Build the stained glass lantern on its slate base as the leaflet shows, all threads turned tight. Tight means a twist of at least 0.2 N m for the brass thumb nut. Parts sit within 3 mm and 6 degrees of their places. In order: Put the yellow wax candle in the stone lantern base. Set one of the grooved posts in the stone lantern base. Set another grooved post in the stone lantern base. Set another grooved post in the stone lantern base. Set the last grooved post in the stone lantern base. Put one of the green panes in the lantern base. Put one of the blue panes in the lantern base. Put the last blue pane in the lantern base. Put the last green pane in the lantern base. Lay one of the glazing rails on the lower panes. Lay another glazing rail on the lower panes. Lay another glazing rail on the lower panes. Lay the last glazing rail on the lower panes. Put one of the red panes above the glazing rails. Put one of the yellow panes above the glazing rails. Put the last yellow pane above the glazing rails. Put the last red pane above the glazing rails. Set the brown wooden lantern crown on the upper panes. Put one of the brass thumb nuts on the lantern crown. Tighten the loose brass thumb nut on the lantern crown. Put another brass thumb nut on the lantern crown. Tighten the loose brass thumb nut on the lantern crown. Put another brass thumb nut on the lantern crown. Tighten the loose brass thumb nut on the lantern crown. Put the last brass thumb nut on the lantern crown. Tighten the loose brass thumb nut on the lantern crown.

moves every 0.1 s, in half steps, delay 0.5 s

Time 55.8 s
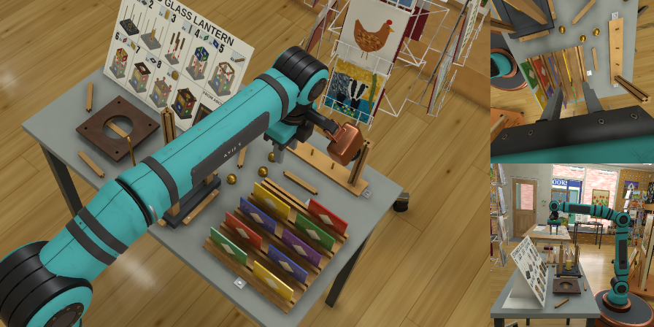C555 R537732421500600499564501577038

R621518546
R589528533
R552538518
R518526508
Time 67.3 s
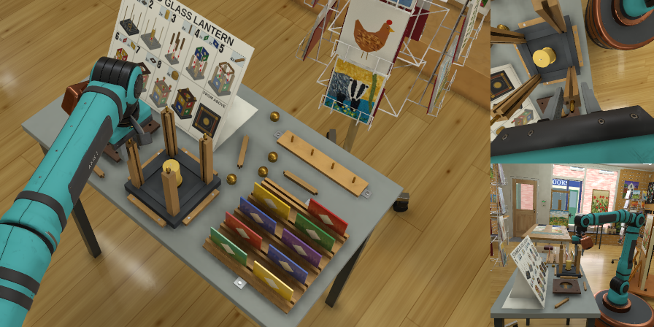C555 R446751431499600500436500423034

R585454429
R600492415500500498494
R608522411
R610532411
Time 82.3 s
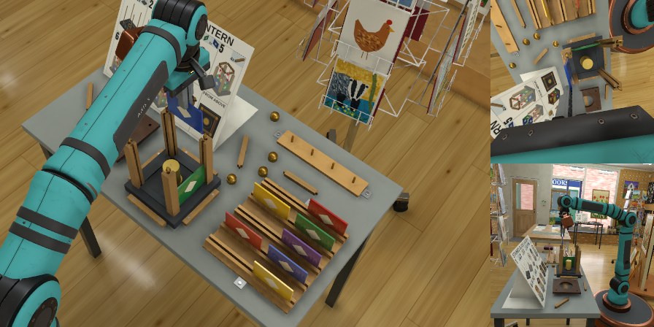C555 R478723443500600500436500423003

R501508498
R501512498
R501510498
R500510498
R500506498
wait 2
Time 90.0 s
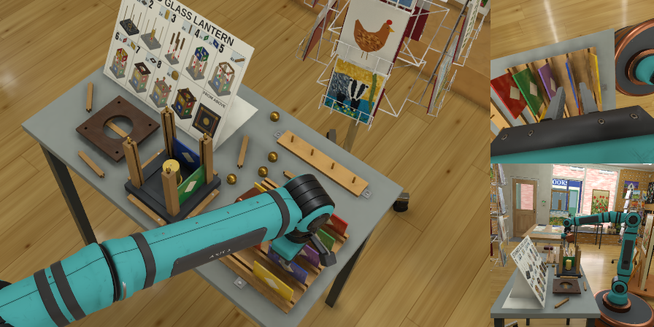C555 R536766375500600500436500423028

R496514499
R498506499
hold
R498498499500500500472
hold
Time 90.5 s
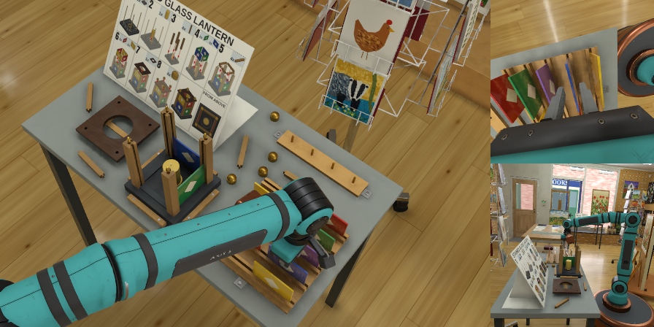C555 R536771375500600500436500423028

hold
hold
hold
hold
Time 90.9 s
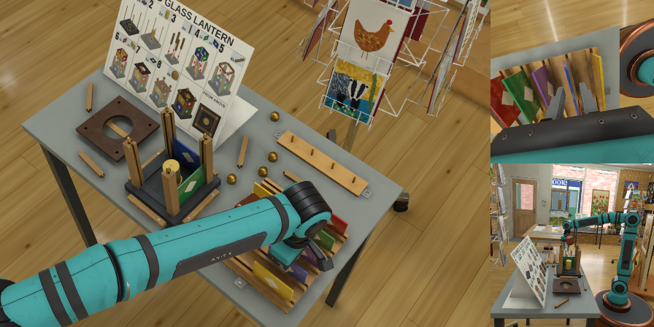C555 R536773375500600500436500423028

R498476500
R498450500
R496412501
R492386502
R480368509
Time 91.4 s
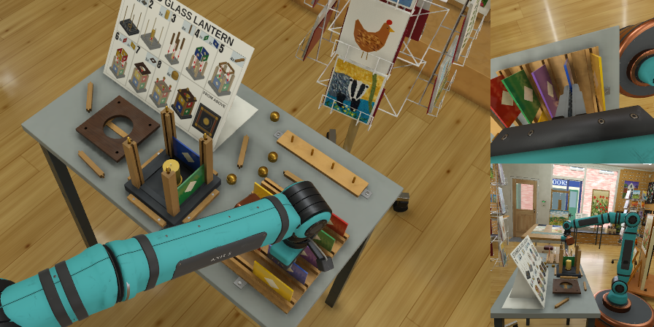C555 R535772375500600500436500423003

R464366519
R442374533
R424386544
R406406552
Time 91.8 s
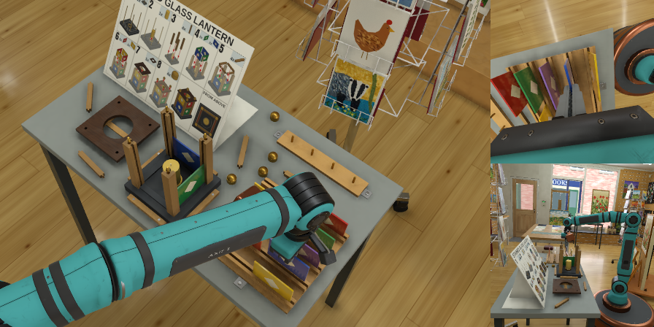C555 R535759375500600500436500423003

R393424560
R385438566
R381446569
R379450569
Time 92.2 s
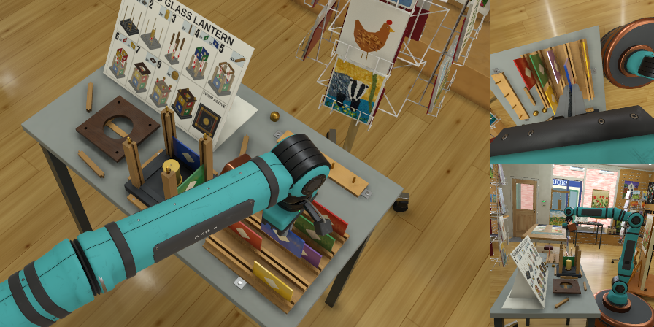C555 R526736380500600500436500423003

R379452569
R379452567
R381452569
R381452569
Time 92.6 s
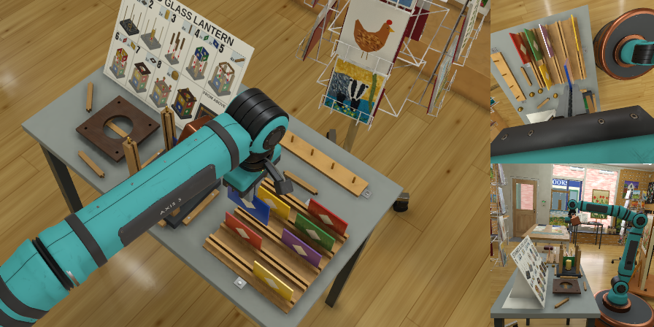C555 R507724392501600499436500423003

R379456569
R381476569
R390502563
R422538544
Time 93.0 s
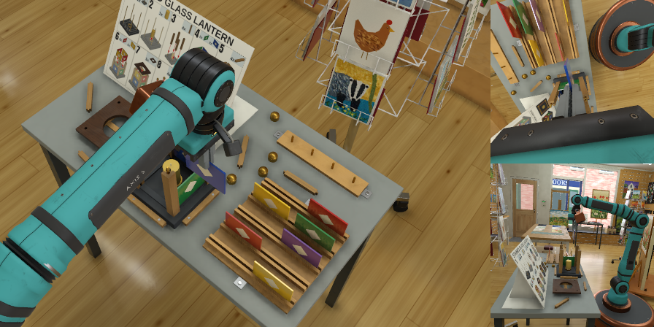C555 R485715405501600500436500423003

R456562523
R485568506
R496558499
R500534498
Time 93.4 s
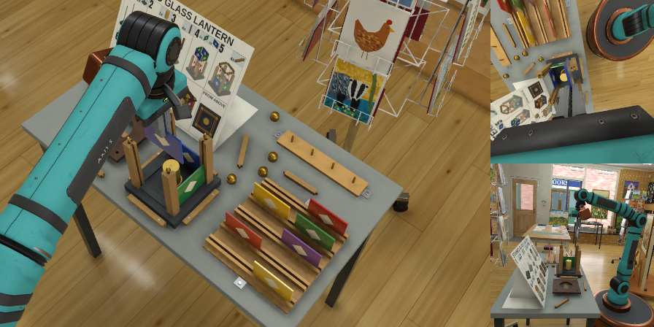C555 R464710417501600500436500423003

hold
hold
hold
hold
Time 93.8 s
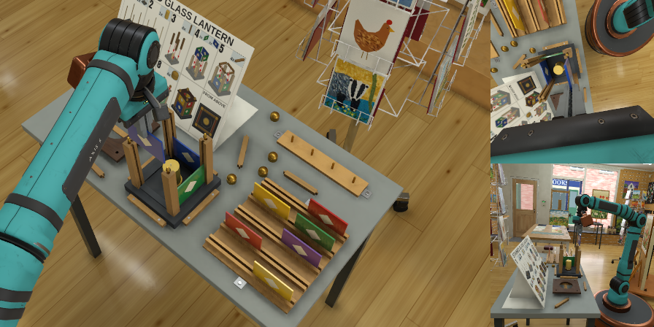C555 R458721420500600500436500423003

hold
hold
R499498496
hold
hold
R500498498
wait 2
R500504498
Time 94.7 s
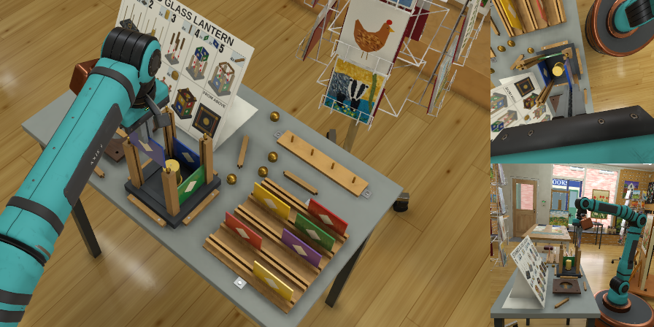C555 R458723420500600500436500423003

R500508498
R500512498
R500510498
R500510498
R500508498
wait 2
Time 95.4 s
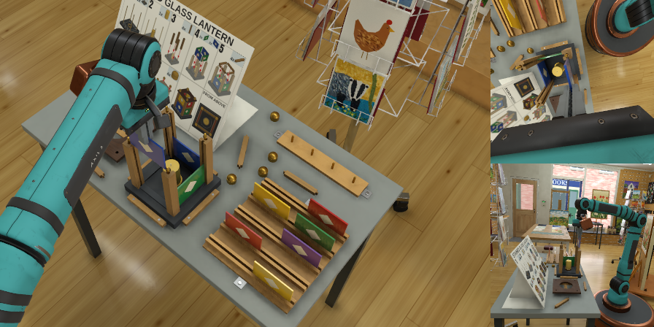C555 R459725420500600500436500423003

hold
R500516498
R500536498
R500566498
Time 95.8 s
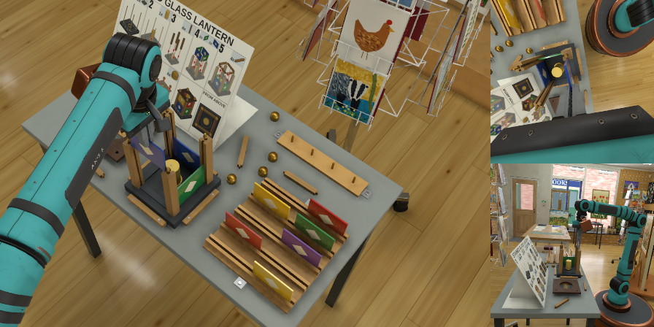C555 R459727420500600500436500423003

R500586498
R498600499
R498604499
R500602498
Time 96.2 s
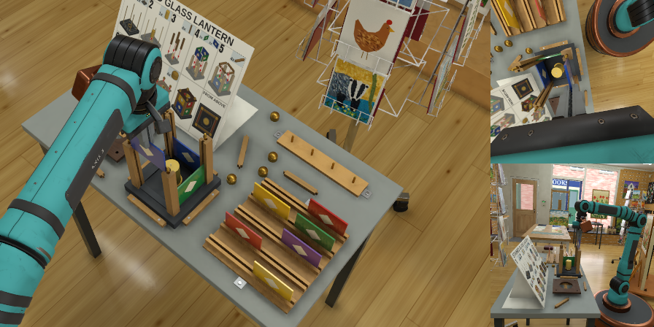C555 R459730420500600500436500423003

R500598498
R500580498
R500560498
R499538496
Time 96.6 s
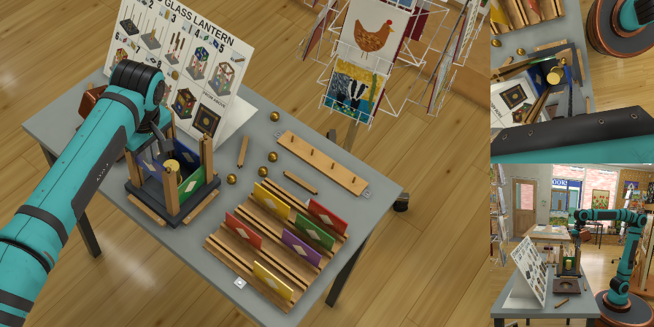C555 R459747421500600500436500423003

R499526496
R500512498
hold
hold
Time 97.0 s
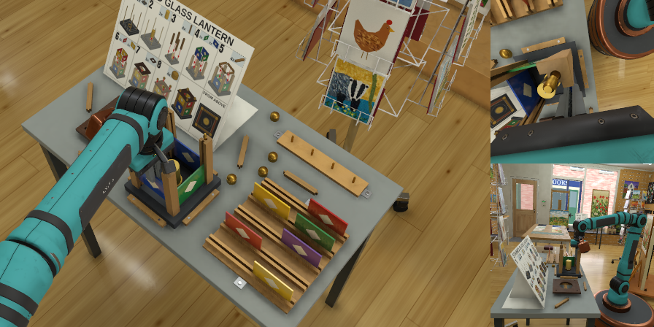C555 R459763421500600500436500423003

R500502498500500500513
hold
hold
hold
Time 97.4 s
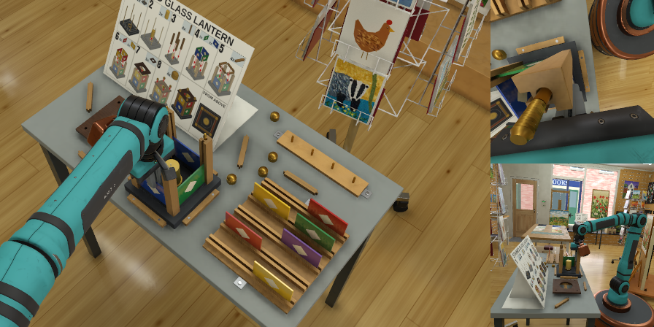C555 R459767420500600500436500423003

hold
hold
hold
R500476498500500500512
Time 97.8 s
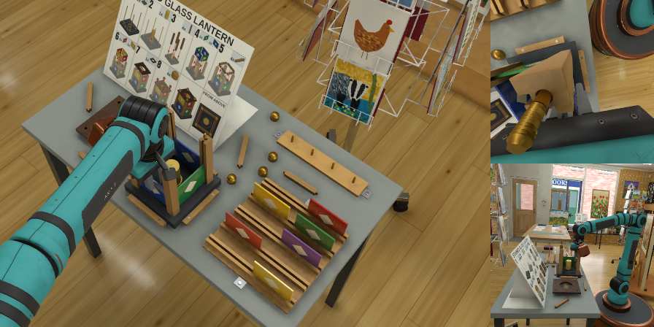C555 R459767420500600500436500423016

R500452498
R501414498
R505386497
R519368493
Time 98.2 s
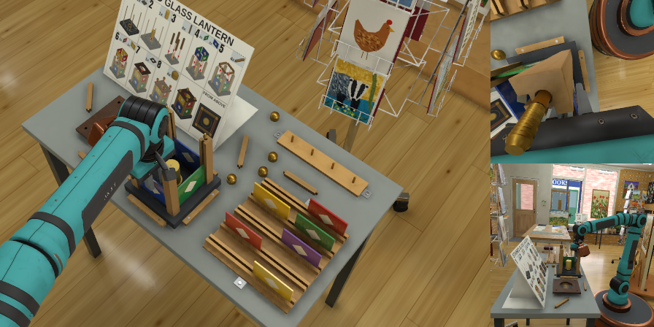C555 R459767420500600500436500423016

R536366489
R564380482
R588402474
R614438468
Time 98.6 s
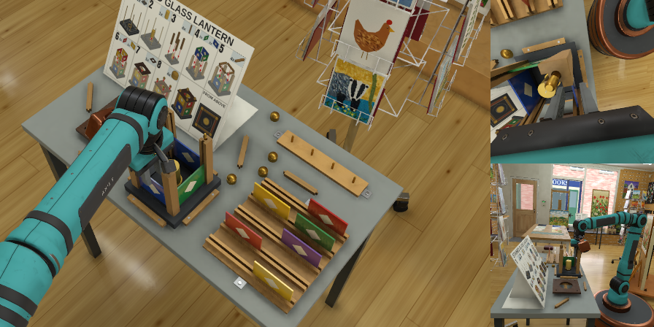C555 R459754420500600500436500423028

R629472464
R637506462
R636526460
R634542460
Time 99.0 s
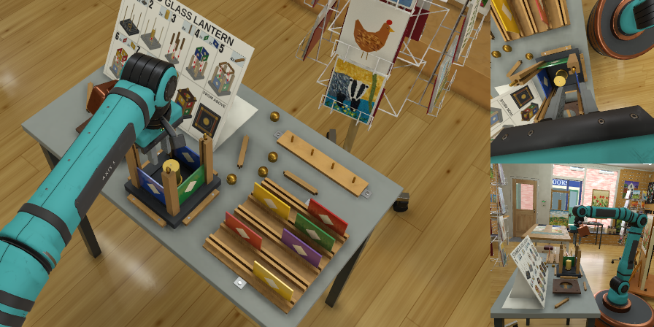C555 R469732418500600500436500423028

R632548461
R633550463
R631552463
R630552461
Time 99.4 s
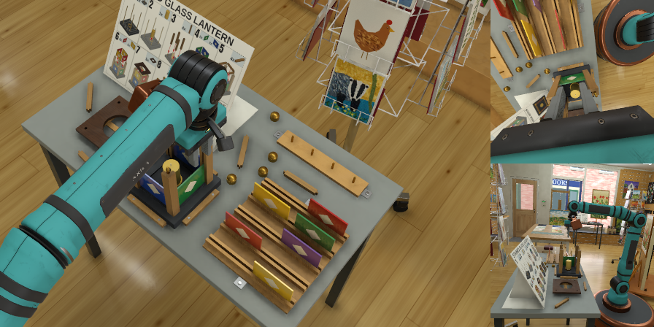C555 R493731411499600500436500423028

R630552461
R630552461
R627556464
R610572468
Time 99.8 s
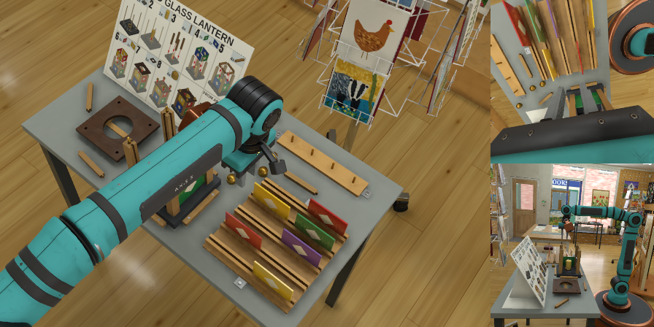C555 R517740405499600500436500423028

R588588474
R553586483
R526568489
R505540497
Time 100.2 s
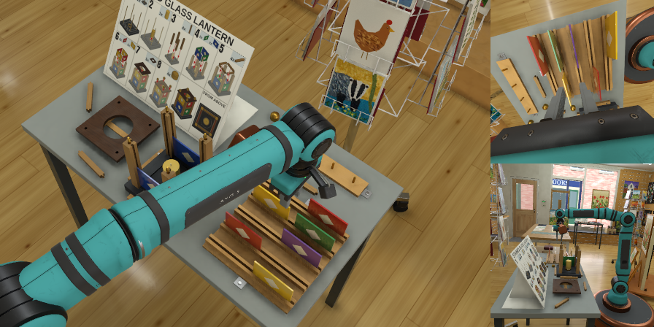C555 R540749398499600500436500423028

hold
hold
hold
hold
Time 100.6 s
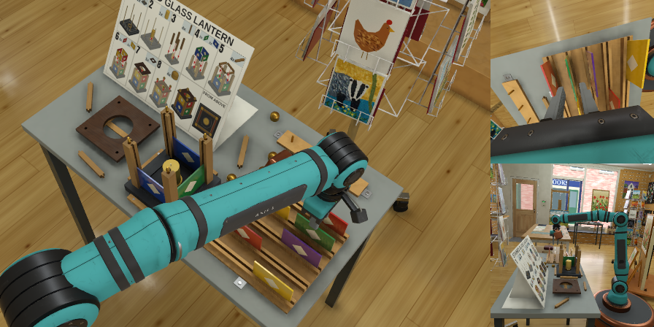C555 R552763395499600500436500423028

hold
hold
hold
R496498501
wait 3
R498510499
R498524499
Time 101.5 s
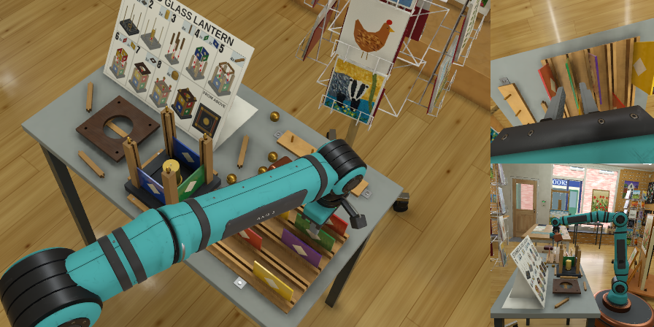C555 R553767395500600500436500423028

R498530499
R498526500
hold
R496506499
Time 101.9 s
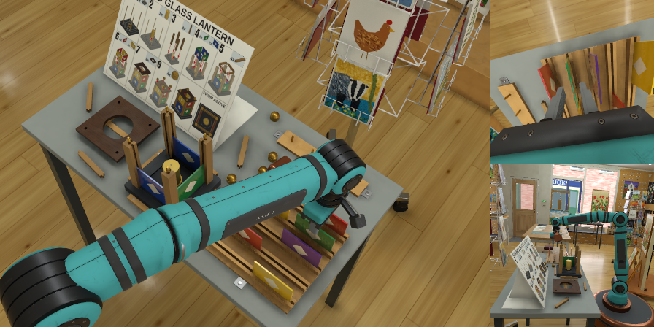C555 R552767395500600500436500423028

hold
R498498499500500500472
hold
hold
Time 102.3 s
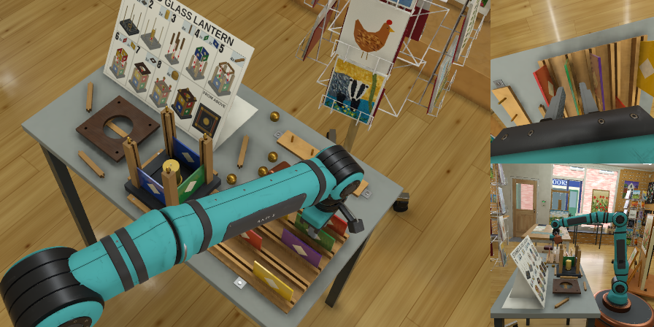C555 R552772395500600500436500423028

hold
hold
hold
R498476500
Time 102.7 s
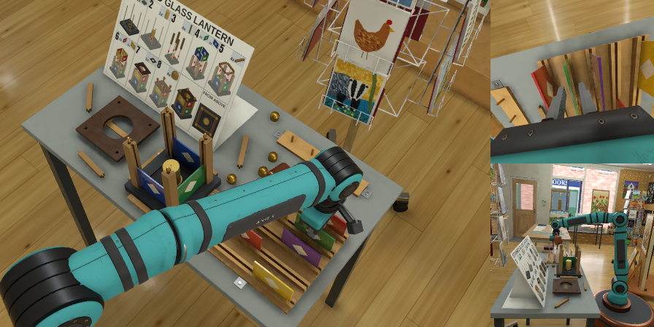C555 R552772395500600500436500423004

R498450500500502500500
R494410501500512500500
R488380503500524500500
R474364511500536500500
R457362519500546498500
R434376531500552498500
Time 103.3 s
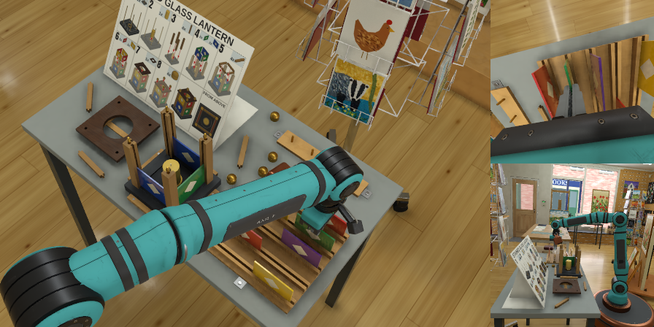C555 R552771395500600500436500423003

R413390540500552500500
R393412549502550500500
R382432554502548500500
R372446559500546500500
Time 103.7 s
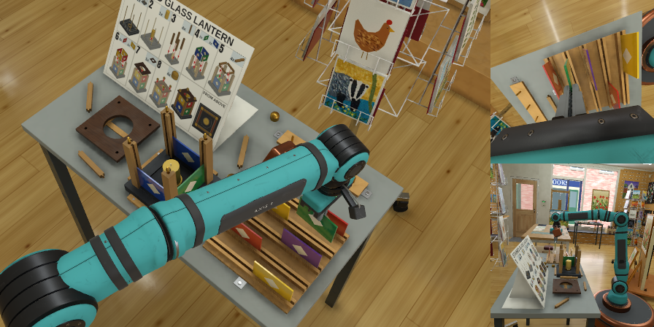C555 R550750396500600500424500435003

R369454560500544502500
R369458562500544502500
R369458560502544501500
R369458562502544501500
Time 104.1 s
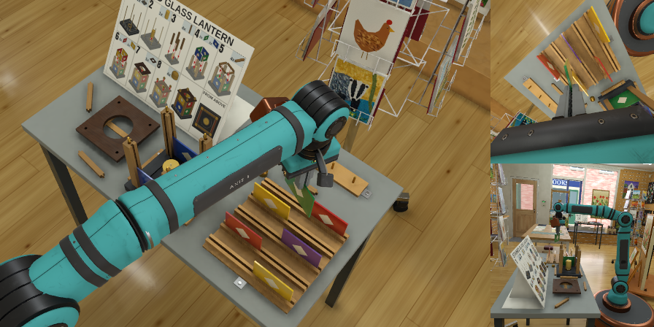C555 R534731404500600500407500463003

R369458560502544501500
R370458559500544502500
R370458559500542502500
R369458562500542500500
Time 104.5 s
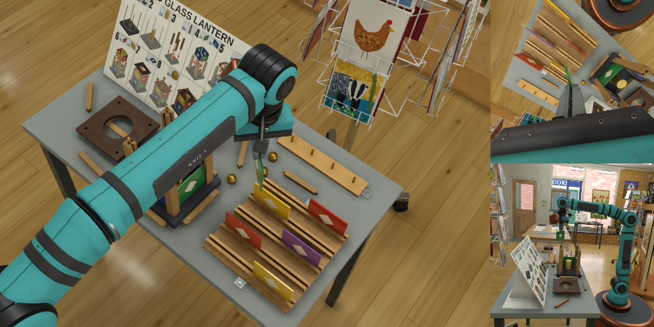C555 R511722415501600499400500491003

R369462562502544500500
R371480561502550501500
R382504554500552502500
R415540540500546502500
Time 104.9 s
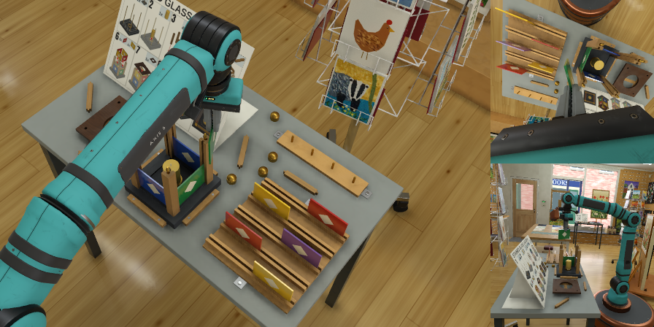C555 R487715426500600500402500519003

R454566522500536502500
R483570506
R496558499
R500534498500502500500
